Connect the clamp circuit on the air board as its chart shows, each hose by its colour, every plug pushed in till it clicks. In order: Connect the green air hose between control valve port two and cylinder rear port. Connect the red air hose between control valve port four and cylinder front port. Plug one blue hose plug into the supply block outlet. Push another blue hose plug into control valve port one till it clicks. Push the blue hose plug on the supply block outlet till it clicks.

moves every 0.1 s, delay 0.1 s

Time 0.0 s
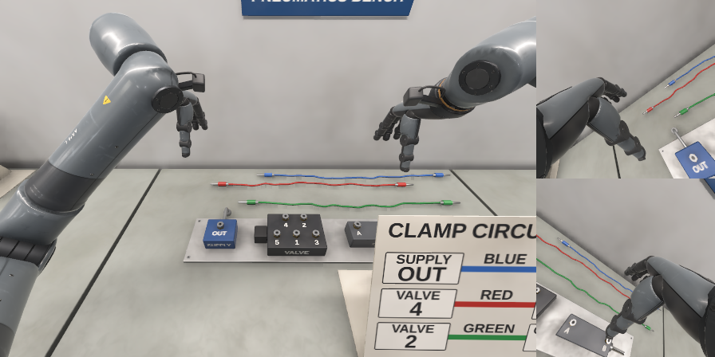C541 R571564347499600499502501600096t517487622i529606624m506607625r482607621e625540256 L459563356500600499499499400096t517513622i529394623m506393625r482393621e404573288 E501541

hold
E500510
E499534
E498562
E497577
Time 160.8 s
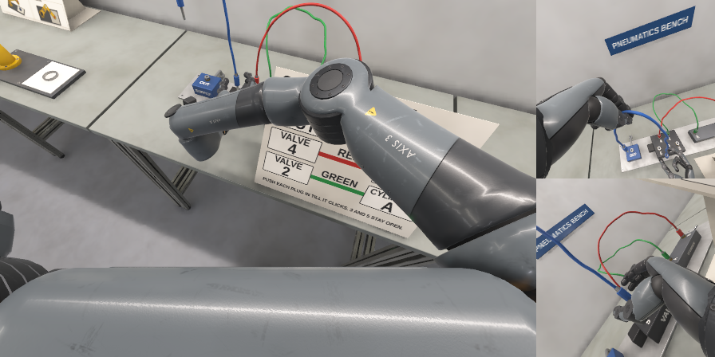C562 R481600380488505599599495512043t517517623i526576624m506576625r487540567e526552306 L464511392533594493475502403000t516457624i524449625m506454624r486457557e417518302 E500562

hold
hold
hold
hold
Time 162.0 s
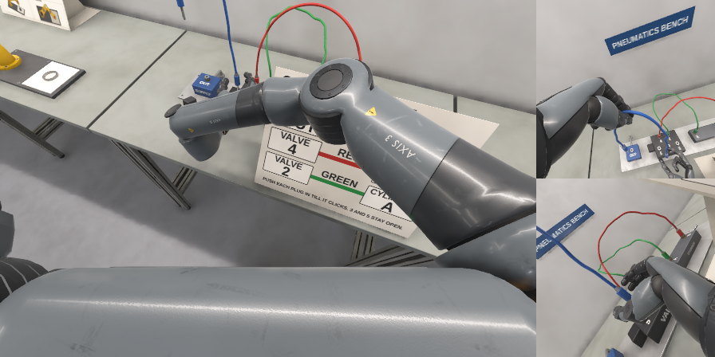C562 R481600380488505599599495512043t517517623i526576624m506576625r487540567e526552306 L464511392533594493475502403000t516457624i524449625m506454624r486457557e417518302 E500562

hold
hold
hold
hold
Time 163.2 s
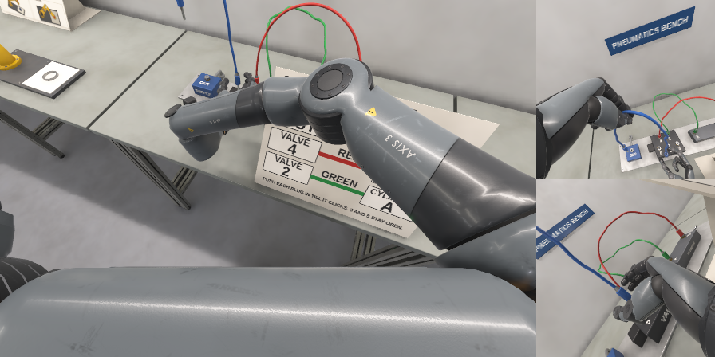C562 R481600380488505599599495512043t517517623i526576624m506576625r487540567e526552306 L464511392533594493475502403000t516457624i524449625m506454624r486457557e417518302 E500562

hold
hold
R500498501t500503500i500498500m500497499
Rt500506500i500496500m500495499e502502501
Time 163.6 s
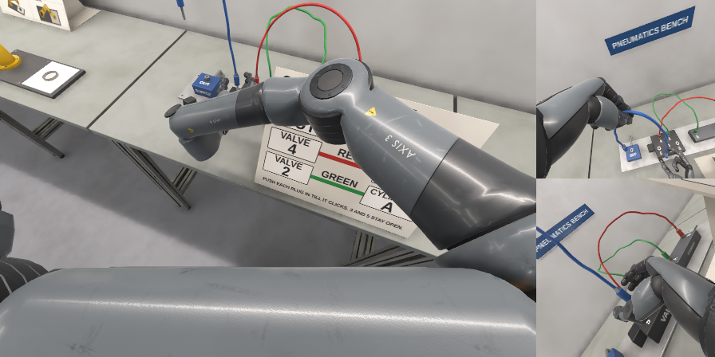C562 R481600380488505599599495512043t517517623i526576624m506576625r487540567e526552306 L464511392533594493475502403000t516457624i524449625m506454624r486457557e417518302 E500562

R500498501m500495500
Rt500504500i500496500m500496500
Rt500503500i500496500m500496500
Rt500503500i500496500m500495500
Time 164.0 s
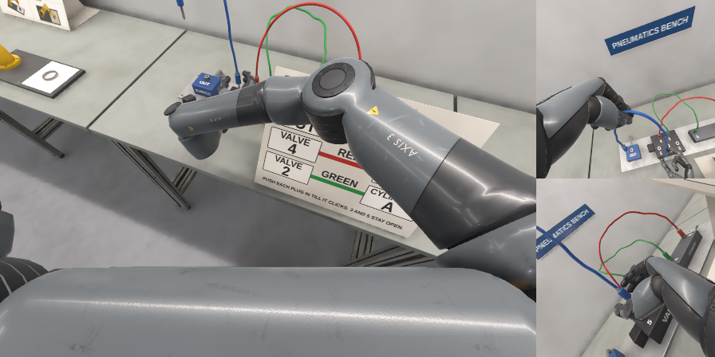C562 R481599381488505599599495512032t517522623i526572624m506571624r487540567e527552306 L464511392533594493475502403000t516457624i524449625m506454624r486457557e417518302 E500562

Rt500503500i500496500
Rt500503500i500497500m500496500
Rt500503500i500496500m500496500
Rt500504500m500496500
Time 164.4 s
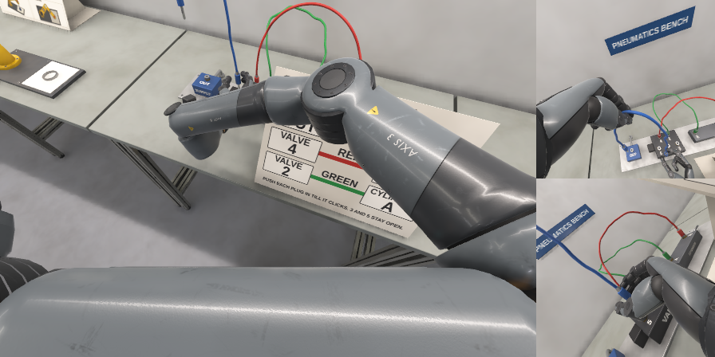C562 R481599381488505599599495512023t517526623i525567624m506565624r487540567e527552306 L464511392533594493475502403000t516457624i524449625m506454624r486457557e417518302 E500562

Ri500496500m500496500
Rt500504500i500496500m500495500
Rt500504500i500496500m500495500
R501499499i500496500m500495500
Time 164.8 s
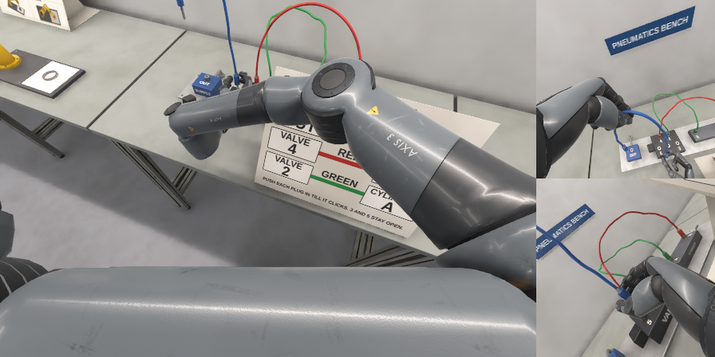C562 R481599381488505599599495512014t517530623i525562624m506560624r487540567e527552306 L464511392533594493475502403000t516457624i524449625m506454624r486457557e417518302 E500562

Rt499504500i500496500m500495500
Rt499499500i500496500m500498500
R500500500t500501500i500501500
Rt502513496i500496498m500495497r500500499
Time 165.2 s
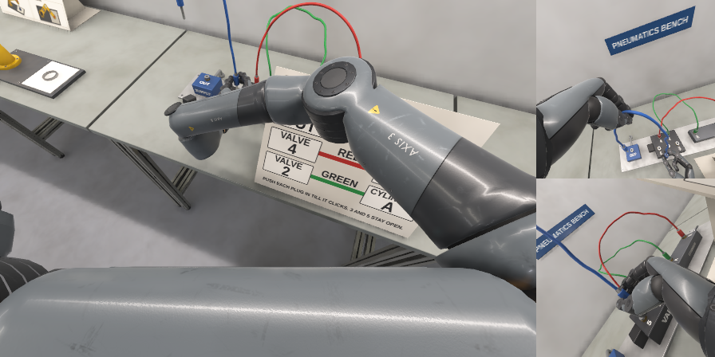C562 R481599380488505599599495512010t517531624i525559625m506556625r487540567e527552306 L464511392533594493475502403000t516457624i524449625m506454624r486457557e417518302 E500562

Rt503524491i499491496m500490494r500500497
Rt504529488i499486495m500487493
Rt502522490r500500497
Rt502516493m500493497r500500497
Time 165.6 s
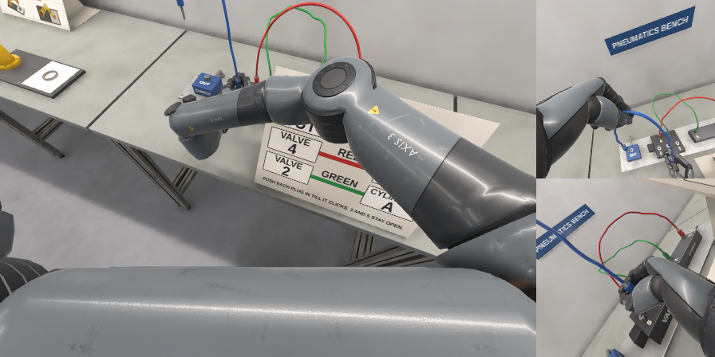C562 R481599380488505599599495512000t518546619i524555623m506549621r487540564e527552306 L464511392533594493475502403000t516457624i524449625m506454624r486457557e417518302 E500562

Rt499490504i500503501m500505504r500500502
Rt499494504i500499501m500503504r500500504
Rt499497503
Ri500497501
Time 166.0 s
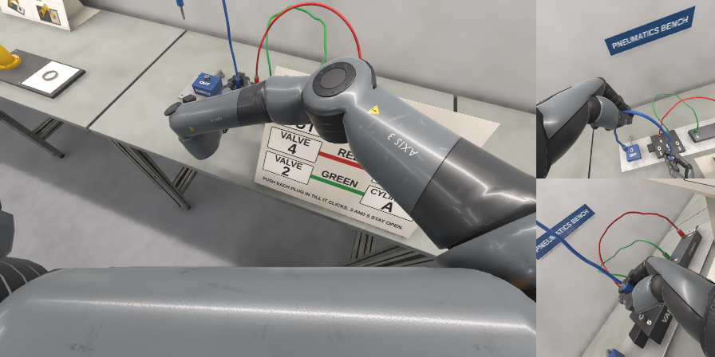C562 R481599380488505599599495512000t517540623i524555624m506552624r487540565e527552306 L464511392533594493475502403000t516457624i524449625m506454624r486457557e417518302 E500562

Rt500502499i500499500m500498499
Rt502513495i500494497m500493496r500500498
Rt503523489i499488494m500489493r500500497
R501500501500501500500t504526488i499487494m500488493r500500497 L501501500
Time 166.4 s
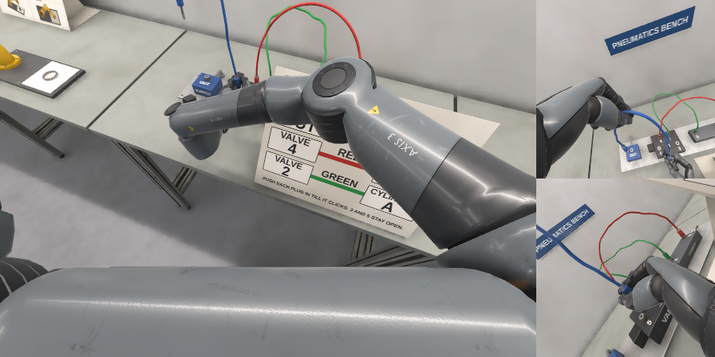C562 R481599380488505599599495512000t517543622i524554624m506549623r487540565e527552306 L464511392533594493475502403000t516457624i524449625m506454624r486457557e417518302 E500562

R504501503500502501500t504523489r500500497 L503506502
R508503506500503502500r500500497 L505512504
R512505511501504503500i499487494r500500497 L508518506
R514506513501505504500r500500497 L511522507
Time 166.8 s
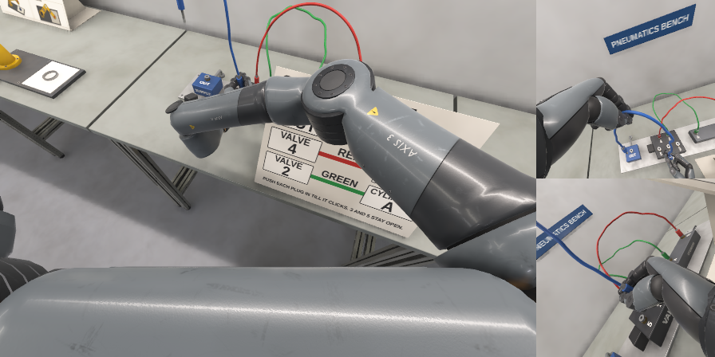C562 R483599382491504600600496509000t517545622i524553624m506548623r487540562e527553306 L465513393533594493475502403000t516457624i524449625m506454624r486457557e417519303 E500562

R515506513500506504500 L511524507
R515508513500506503500r500501498 L510523507
R513509512501505503500 L509522506
R511508510500504502500r500501499 L508519505
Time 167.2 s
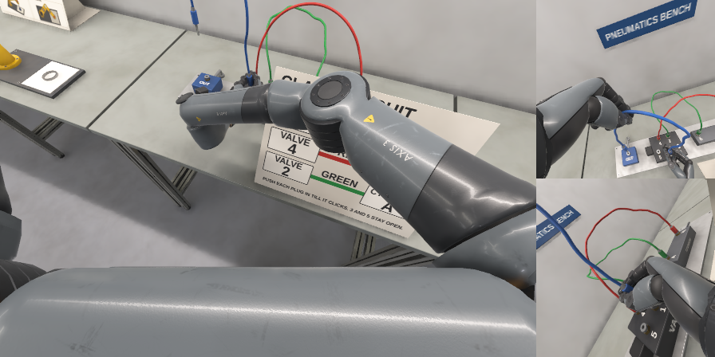C562 R490603388500503600600501500000t517545622i524553624m506548623r487540559e527557305 L470523396533594493475502403000t516457624i524449625m506454624r486457557e417524304 E500562

R509506508500503502500r500501499 L507514504
R507504505r500501499 L505510503
Rr500501499
Rr500501499
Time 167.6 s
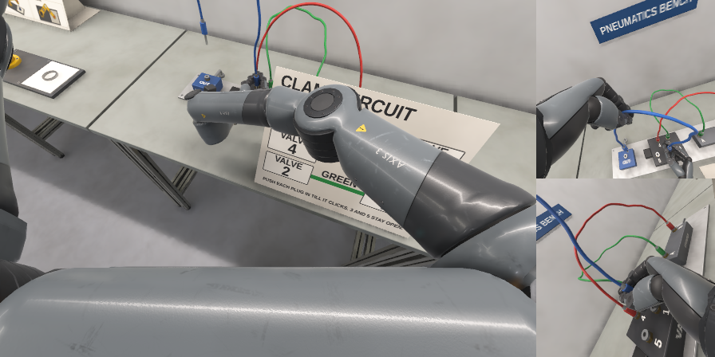C562 R494606392504503600600504496000t517545622i524553624m506548623r487542557e525560303 L473531398533594493475502403000t516457624i524449625m506454624r486457557e417528305 E500562

hold
hold
hold
hold
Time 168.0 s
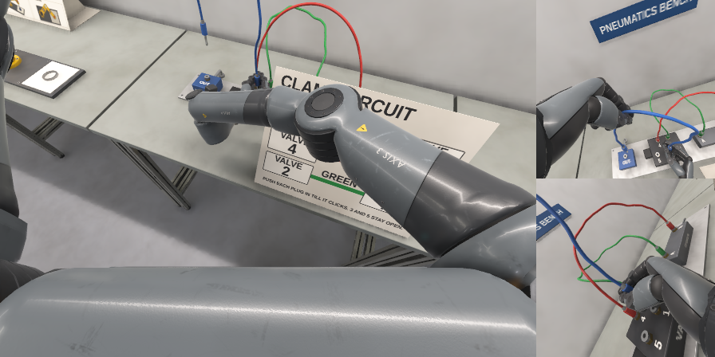C562 R494606392504503600600504496000t517545622i524553624m506548623r486543556e525560303 L473530398533594493475502403000t516457624i524449625m506454624r486457557e417528305 E500562

L502494500
L504488500
L506483500e509487501
Ri499486494 L507480501
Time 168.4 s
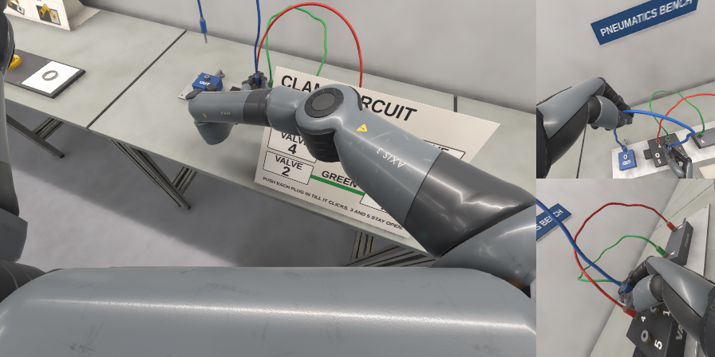C562 R494606392504503600600504496000t517545622i524553624m506548623r486543556e525560303 L474528399533594493475502403000t516457624i524449625m506454624r486457557e419527305 E500562

L508477501
Rt503516493i499490496m500492496 L507479500
Rt501506498i500496499m500497499 L505484500
Rt500499500i500501500m500501500 L503490500
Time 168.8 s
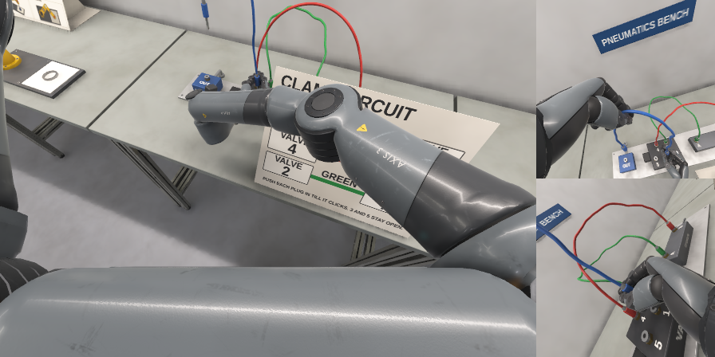C562 R494606392504503600600504496000t517544622i524554624m506548623r486543556e525560303 L477518399533594493475502403000t516457624i524449625m506454624r486457557e426519306 E500562

Rt500499500
Rt500499499i500501499m500502499 L500499500
R500500500t500499500i500502500m500502500
Rt500494500i501506500m500507500r500499502
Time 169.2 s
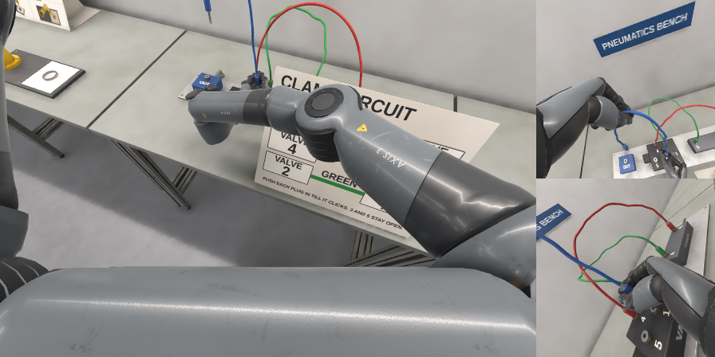C562 R494606392504503600600504496000t517542622i524555624m506550623r486543556e525560303 L477516399533594493475502403000t516457624i524449625m506454624r486457557e427518306 E500562

Rt499488501i501511501m500514501r500499505
Rt499488501i501508500m500513501r500497506
Rt500491501i500505500r500498506
Rr500499505
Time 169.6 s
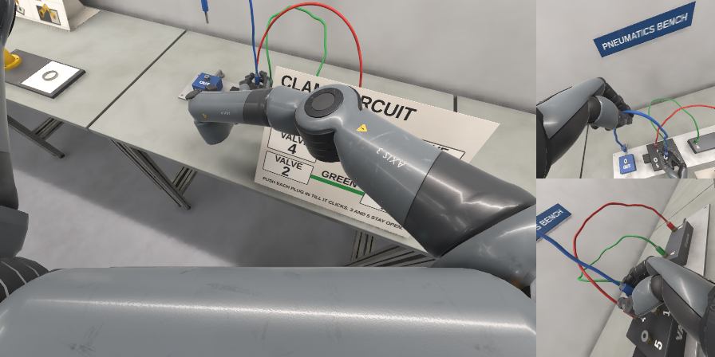C562 R494606392504503600600504496017t516531623i525565624m506564624r487540562e525560303 L477516399533594493475502403000t516457624i524449625m506454624r486457557e427518306 E500562

Rm500501501
Rt500497501i500503501m500503501r500500502
R500500499t500493500i501506500m500507500
R500500498500500499500t500497500i500503500m500503500
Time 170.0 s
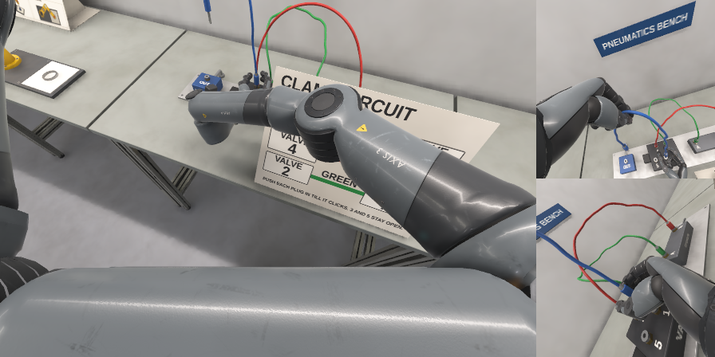C562 R494606392504503600600504496024t517527624i525568625m506567625r487540566e525560303 L477517399533594493475502403000t516457624i524449625m506454624r486457557e427518306 E500562

R501499495499500497500t500494500i501506500m500506500
R501499492499499495500
R501499491499499495500t500496500
R502499492499499495500i500501500
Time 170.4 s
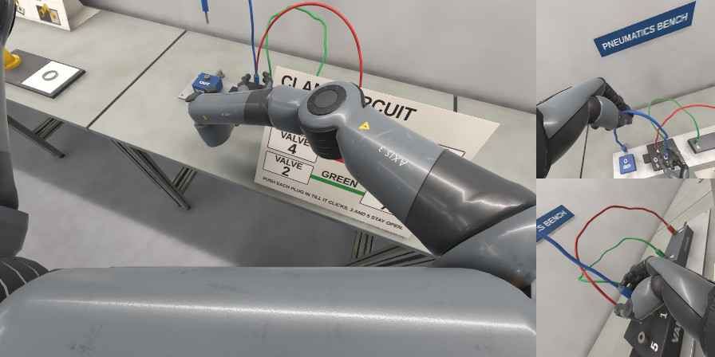C562 R494606390503504600600500497036t517521624i526573625m506573625r487540566e527559304 L477517399533594493475502403000t516457624i524449625m506454624r486457557e427518306 E500562

R501499495
R500500496500500498500
hold
hold
